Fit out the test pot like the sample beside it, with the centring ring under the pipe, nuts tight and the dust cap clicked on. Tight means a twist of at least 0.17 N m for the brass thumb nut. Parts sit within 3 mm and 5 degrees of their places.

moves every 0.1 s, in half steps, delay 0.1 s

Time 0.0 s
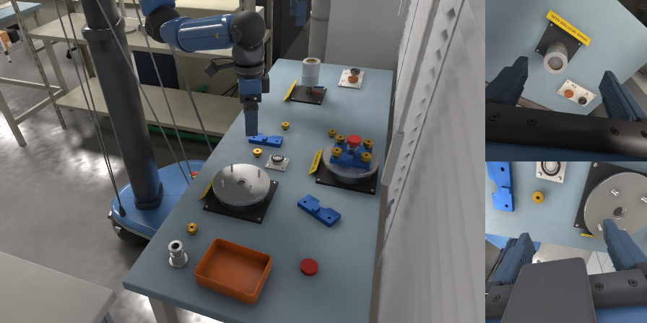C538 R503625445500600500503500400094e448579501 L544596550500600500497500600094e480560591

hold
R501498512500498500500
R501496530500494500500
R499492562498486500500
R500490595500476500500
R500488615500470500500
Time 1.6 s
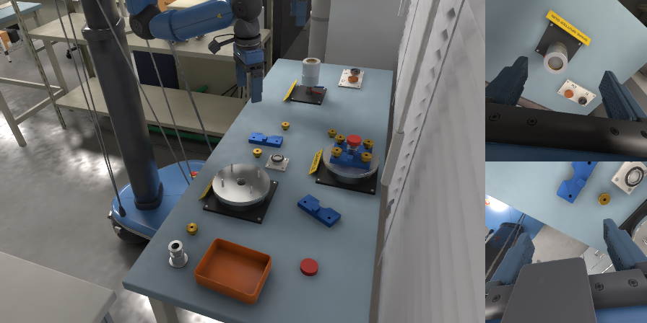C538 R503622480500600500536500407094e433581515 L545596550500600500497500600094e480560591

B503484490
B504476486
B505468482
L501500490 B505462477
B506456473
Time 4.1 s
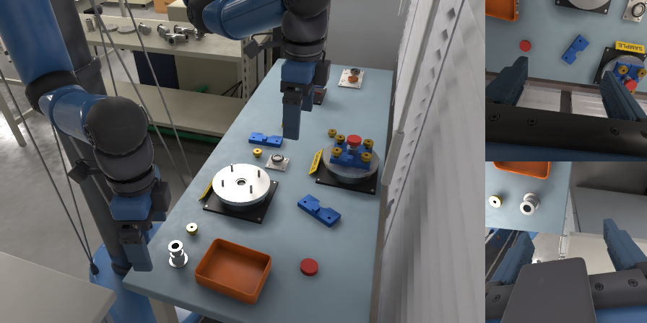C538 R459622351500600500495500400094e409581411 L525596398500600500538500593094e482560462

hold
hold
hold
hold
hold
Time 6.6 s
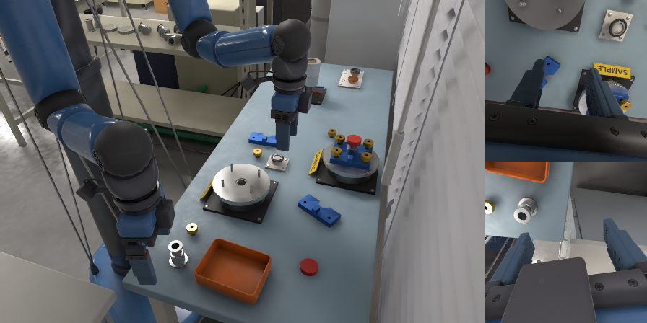C538 R458632351500600500495500400094e409591411 L523626425500600499539501592054e473584482

L492576596
L491568586500498500500
L493552564500494500500
L496534540
L500516518
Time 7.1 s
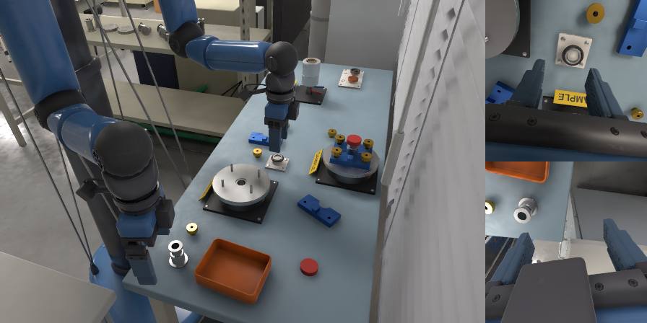C538 R458632351500600500495500400094e409591411 L521643447499600499536501593054e462590499

hold
L500500498
hold
L500498500500498500500
hold
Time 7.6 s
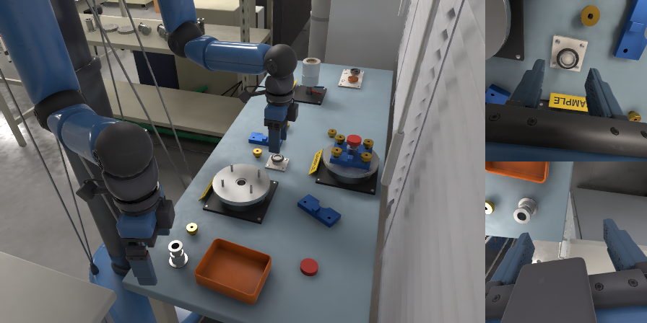C538 R458632351500600500495500400094e409591411 L521645448500600500536500593054e461590501

L500506502
L500518502
L500534502
L502546502500500498500
L502546502
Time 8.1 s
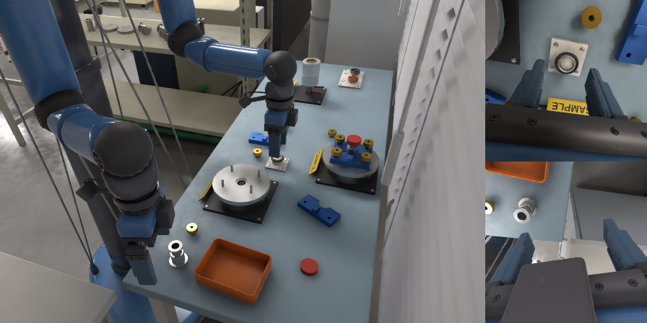C538 R458632351500600500495500400094e409591411 L521650449500600500536500593054e461590501

L500532500
L500518500
hold
hold
hold
L498500500500500500460
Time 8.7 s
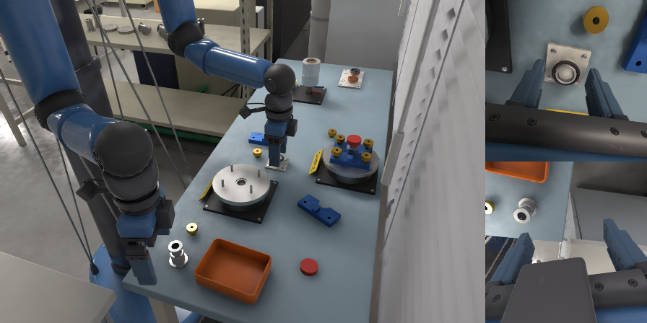C538 R458632351500600500495500400094e409591411 L521657449500600500536500593054e461590501

L498500500500500500460
L500500500500500500460
L500498500500500500460
L500498500500500500490
L500500500500500500490
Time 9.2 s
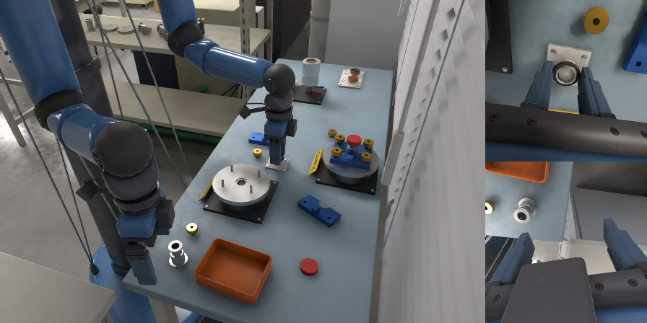C538 R458632351500600500495500400094e409591411 L521657449500600500536500593034e460590501

L500490500500500500490
L500472500
L489456487
L468446462
L447444436
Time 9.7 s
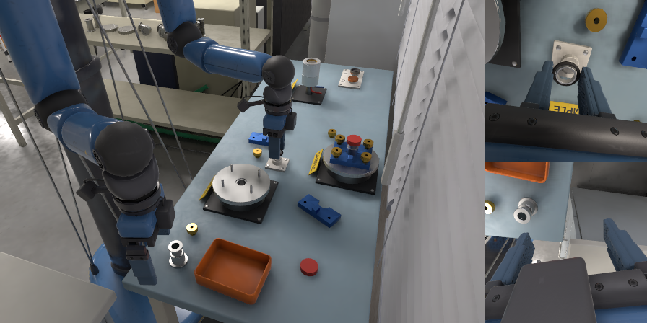C538 R458632351500600500495500400094e409591411 L519650447500600500535500593034e460590501

R500500500 L431450414500498502500
L426460406
L425470408500498502500
L438480425
L457492449500502500500
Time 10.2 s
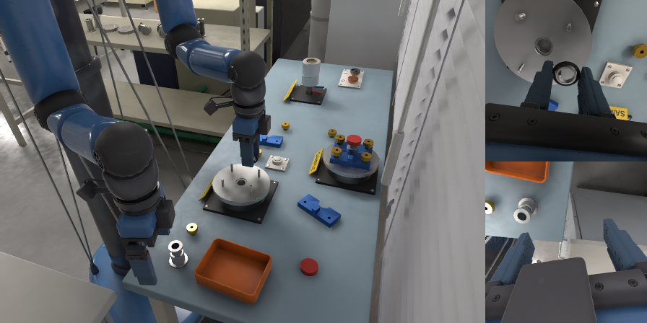C538 R458632351500600500495500400094e409591411 L500638423500600500534500594034e460589493

L475498471500504500500
hold
L498500498
hold
hold
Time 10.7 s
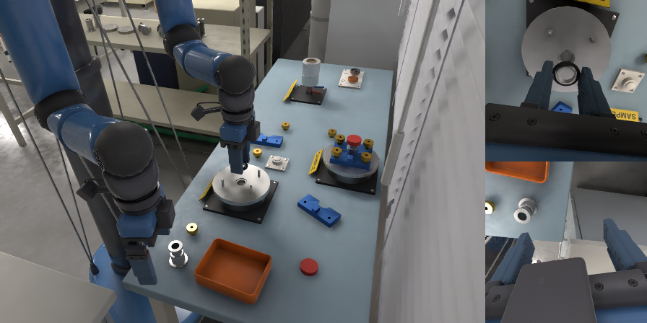C538 R458632351500600500495500400094e409591411 L496638418500600500536500593034e460588489

hold
L500518502
L500538502
L500548502
L500548500
L500534500
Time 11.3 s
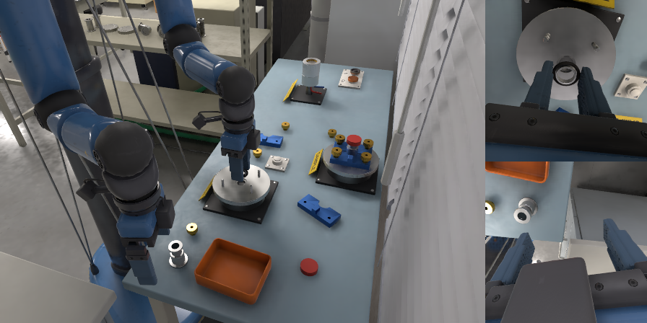C538 R458632351500600500495500400094e409591411 L496645418500600501536499593034e460588489

L500518500
hold
hold
L500500500500500500510
hold
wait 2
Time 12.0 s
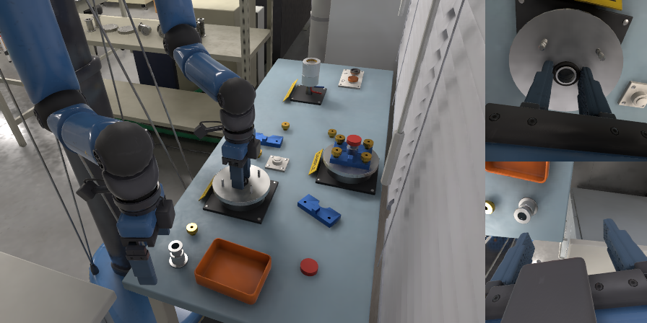C538 R458632351500600500495500400094e409591411 L496650418500600500536500593034e460588490

hold
hold
R500500502500500500460 L500498500
R501504510500498500460 L500486500
R504512523500498500460 L501474506
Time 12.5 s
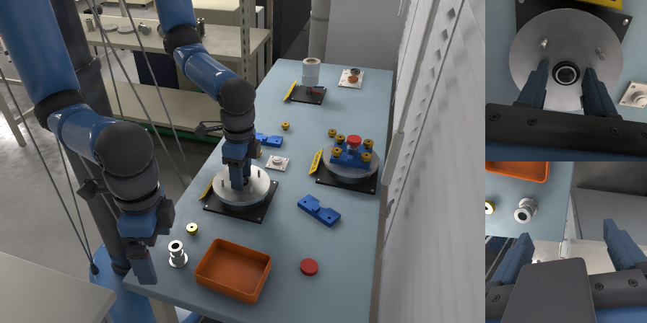C538 R459632351500600500495500400094e409591411 L496649418500600500536500593044e460588490

R505522543 L505470529500494500500
R509530561498500500468 L510472555500488500500
R511534568 L517474584500484500500
R509532563500500498500 L521476605500478500500
R505528547 L522480615500472500500
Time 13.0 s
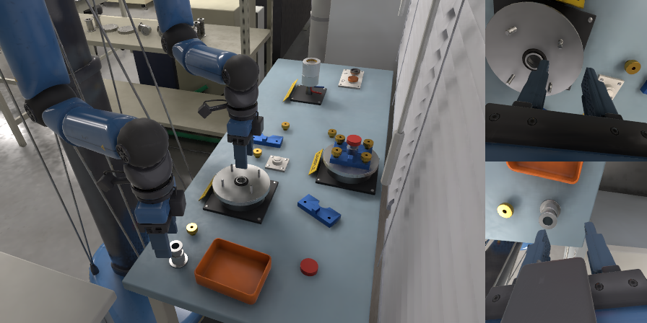C538 R461640365500600499495499400048e402590417 L499642433500600500526500596044e457590498

R503520526500498500500 L524482615500470500500
R503512510 L524482615502466500500
R502504502 L524482615502462500500
L526484615502458500500
L526486617502456500500
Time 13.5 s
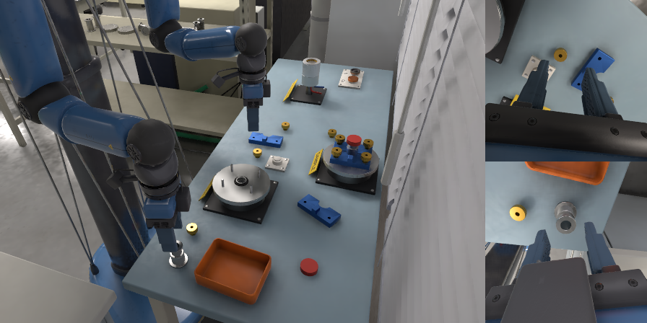C538 R461644371500600499496499400048e398590419 L505636464500600499494501600044e446591514

L525486619502452500500
L524488617502450498500
L523490607502452498500
L520494593502458500500
L515496568502468500500
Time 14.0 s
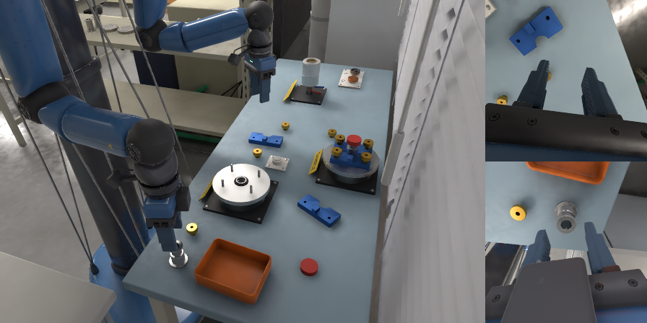C538 R461644371500600499496499400048e398590419 L512633495500600499452501588044e436590514

L511500543502480500500
L508502521502490498500
hold
hold
hold
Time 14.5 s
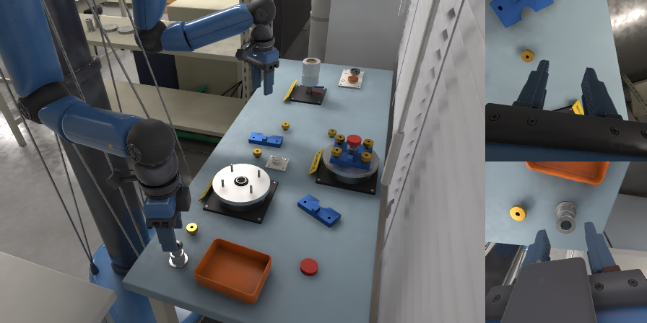C538 R462644371500600499496499400048e398590419 L514633503500600500440500580044e435590511

hold
R500510500
R502522500
R502534500
R502542500
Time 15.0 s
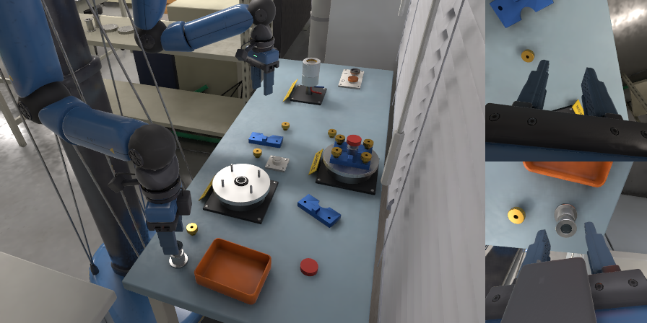C538 R462647371500600499496499400048e398590419 L514633503500600500441500580044e435590511

R500536500
R500524500
hold
R500502500
hold
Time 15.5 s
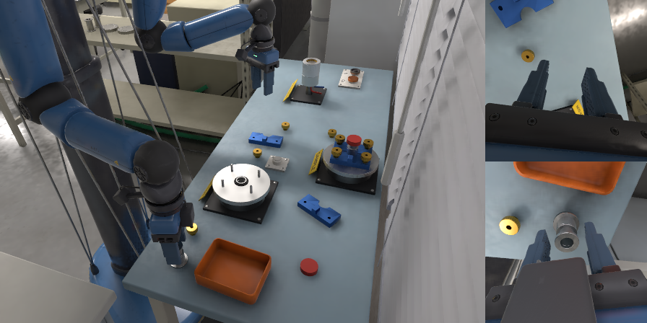C538 R462654371500600499496499400048e398590418 L514633503500600500441500580044e435590511

hold
R500500500502500500460
R500500500502500500460
R500498500500500500460
R498498500500500500460
R498500500500500500470
hold
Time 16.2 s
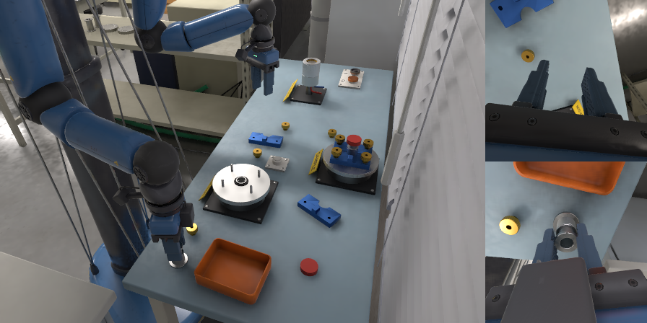C538 R462654371500600500496500400028e398590418 L514633503500600500441500580044e435590511

R500498502
R502486502500498500500
R505472507
R519460526500496498500
R535452550500494500500
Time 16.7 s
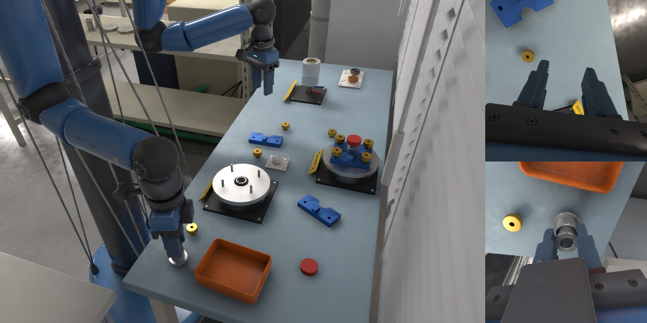C538 R462651371500600500497500400028e398590418 L514633503500600500441500580044e435590511

R551450570500496500500
R559454583
R563458587
R565460589502502500500
R567464592502506500500
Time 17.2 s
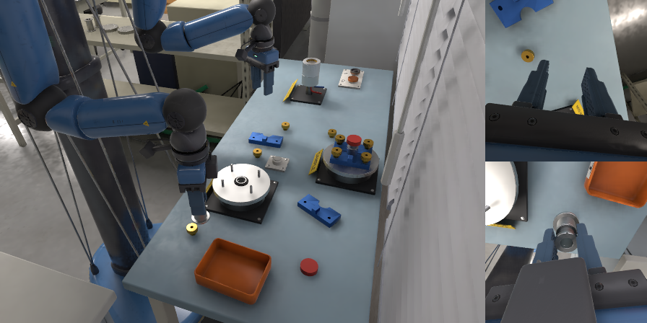C538 R476639390500600499500499400028e400591413 L514633503500600500441500580044e435590511

R565468591502508500500
R559474585502506500500
R553478572502504498500
R539486552502500498500
R525494533
